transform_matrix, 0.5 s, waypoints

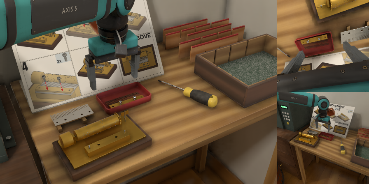R 802 211 96, 3 8 -100, -92 39 0, 107. Camera 305 -272 524, 64 52 -56, 62 -78 -2
matrix: -0.390 -0.920 0.032 0.802 -0.917 0.392 0.080 0.211 -0.086 0.002 -0.996 0.096; gripper: 0.107

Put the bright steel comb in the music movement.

matrix: -0.382 -0.923 0.052 0.695 -0.915 0.385 0.123 0.260 -0.134 0.000 -0.991 0.085; gripper: 0.110
